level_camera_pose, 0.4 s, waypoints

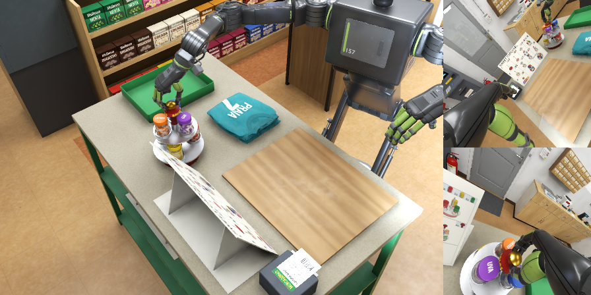R -218 892 1053, 1 100 -1, -95 0 -32, 24, tips 13 29 124, 24 69 125, 7 67 124, -10 40 64, -21 39 58. L 439 752 749, 1 100 0, 97 -1 23, 96, tips 15 12 123, 21 -106 124, 4 -106 125, -13 -107 122, -28 -104 102. Base. Camera 1955, -4 73 69, 100 6 0
R445723513501600499405500468024t500500500i500500500m500500500r500500500l500500500 L610688437501600500597499523096t500500500i500500500m500500500r500500500l500500500 B500500500

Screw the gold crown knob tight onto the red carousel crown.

R446723513500600499408501540009t501504499i500497499m500498499r500500497l501500498 L610688437500600500597499523096
